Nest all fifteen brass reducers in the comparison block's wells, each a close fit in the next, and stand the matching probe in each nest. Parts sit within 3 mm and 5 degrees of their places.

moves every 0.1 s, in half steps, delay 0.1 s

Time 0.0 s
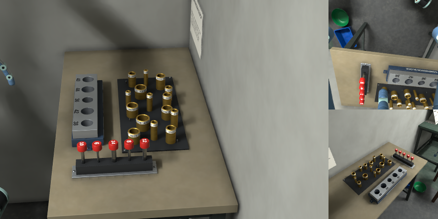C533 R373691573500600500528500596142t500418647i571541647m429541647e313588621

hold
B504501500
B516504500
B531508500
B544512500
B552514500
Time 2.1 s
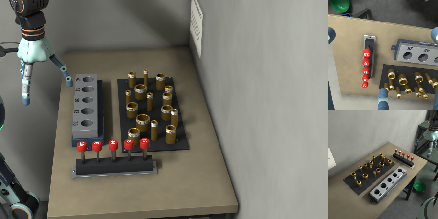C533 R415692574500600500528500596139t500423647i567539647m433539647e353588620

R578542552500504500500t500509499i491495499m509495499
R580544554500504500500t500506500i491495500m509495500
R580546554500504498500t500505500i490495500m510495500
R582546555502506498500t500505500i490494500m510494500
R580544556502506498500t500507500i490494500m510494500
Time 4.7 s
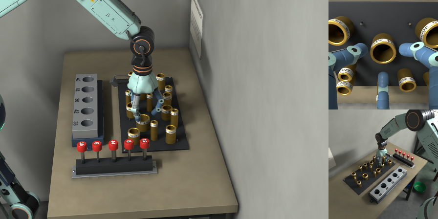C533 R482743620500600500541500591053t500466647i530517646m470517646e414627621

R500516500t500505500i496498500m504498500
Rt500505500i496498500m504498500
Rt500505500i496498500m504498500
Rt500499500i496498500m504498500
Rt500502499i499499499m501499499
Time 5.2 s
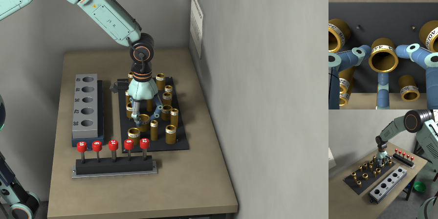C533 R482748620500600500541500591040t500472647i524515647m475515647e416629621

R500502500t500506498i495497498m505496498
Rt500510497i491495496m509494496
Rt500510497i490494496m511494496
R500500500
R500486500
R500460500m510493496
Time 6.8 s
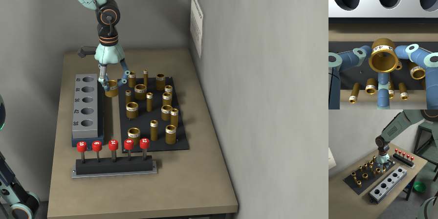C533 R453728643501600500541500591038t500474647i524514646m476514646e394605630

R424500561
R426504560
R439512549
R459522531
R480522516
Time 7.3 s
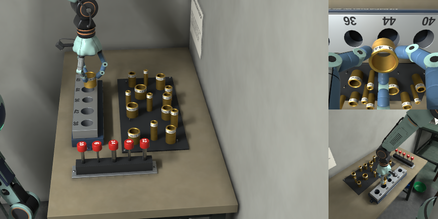C533 R435730658501600500541500591038t500474647i524514646m477514646e384600635

hold
hold
hold
hold
R498506500
R498510500
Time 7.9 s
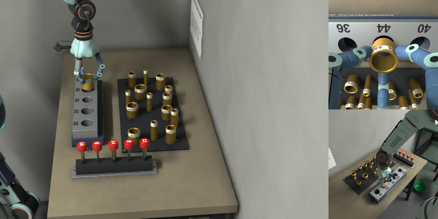C533 R433732659500600500541500591038t500474647i524514646m476514646e385600637

R500512500
R500514500
R500522500
R500528500
R500526500
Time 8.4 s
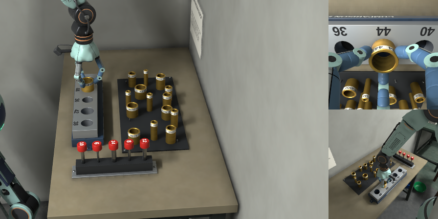C533 R433737659500600500541500591038t500474647i524514646m476514646e388603638

R498520500
R500510500
hold
hold
Rt500507497i493495497m507495497
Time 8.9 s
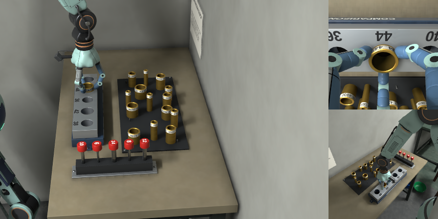C533 R433741659500600500541500591038t500474647i524514646m476514646e392605639

R500492500t500502499i497498499m502498499
R500470500t500499500i501501500m499501500
R504448502t500497500i503502500m497502500
R529442507t500495500i504503500m496502500
R558454512t500493500i504502500m496502500
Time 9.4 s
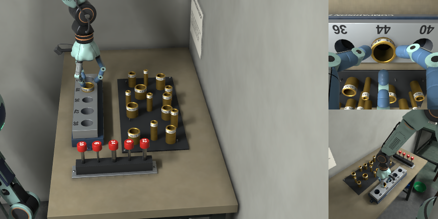C533 R434733659500600500541499591043t500471647i526515646m474515646e388602638

R585474519i503501500
R599492523t500499500
R609502524
R607508523
R605516523
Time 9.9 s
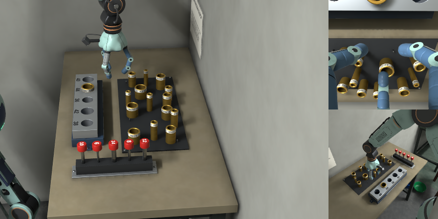C533 R459729665499600500541500591051t500467647i529517646m471517646e396608640

R597522522
R572532516
R543536509
R519524504
hold
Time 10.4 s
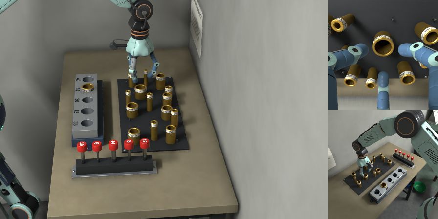C533 R478736669499600500541500591051t500467647i529517646m471517646e411624644

R500500500
hold
R500504500
R500522500
R498542500
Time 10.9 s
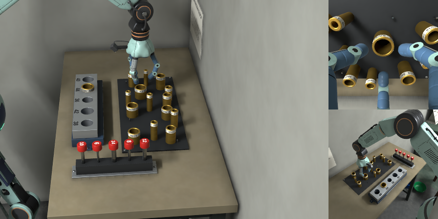C533 R479737669500600500541500591051t500467647i529517646m471517646e411625645

R498550500
R500544500t500505500i497498500m503498500
R500530500
R500514500t500505500i497498501m503498501
Rt500505500i497498500m503498500
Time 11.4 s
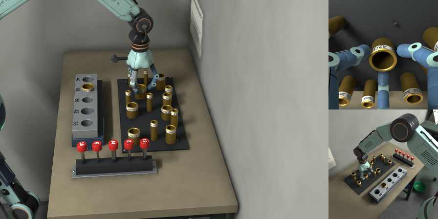C533 R479747669500600500541500591044t500471647i527515646m473516646e415630646

Rt500505500i496498500m504497500
Rt500500499i496498500m504497500
Rt500499500i496498500m500499500
Rt500503499i498499499m502498499
Rt500508498i494497497m507496497
R500496498t500508498i493496497m509495497
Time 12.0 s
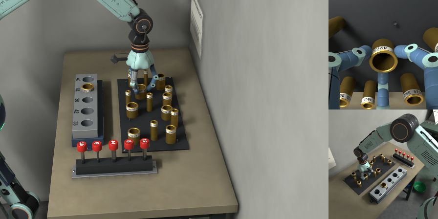C533 R478748669500600500541500591038t500473647i523513647m475514647e415631646

R500472500i493496497
R498446498t500507498i492495497m509495497
R488424485t500508497i491495496m510494496
R475418471t500509497i490494496m511494496
R457430454i489494496m511493495
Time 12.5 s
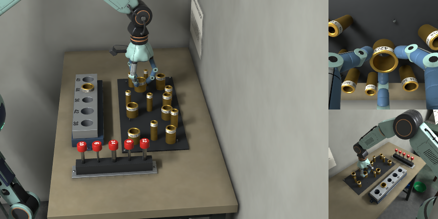C533 R477735667500600501541499591036t500475647i523513646m476514647e408621642

R443448442
R436468432
R434484427i490494496
R434494427
R432500427
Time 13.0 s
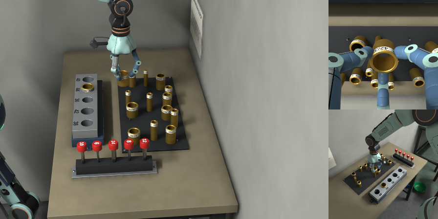C533 R462725652501600501541499591036t500475647i522513646m477514646e397608634

R432504427
R430506427
R432510429
R439516436
R457524452m512494496
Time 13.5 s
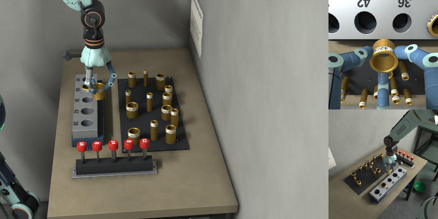C533 R443727632501600501541499591036t500475647i523513646m477514646e386600625

R475528473
R489520489
hold
hold
hold
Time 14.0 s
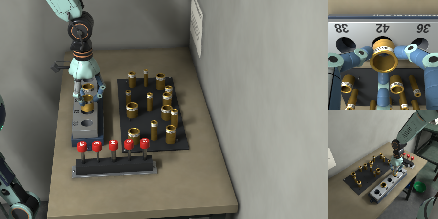C533 R437733624500600500541500591036t500476647i523513646m477514647e386600623

R500504498498500500500
R500508496
R498510498
R498514498
R500522500
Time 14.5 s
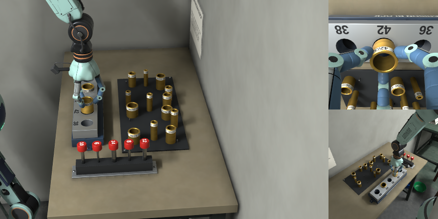C533 R437735624500600500541500591036t500476647i523513646m477514647e387601623

R500528500
R500524500
R498520500
R500510500
hold
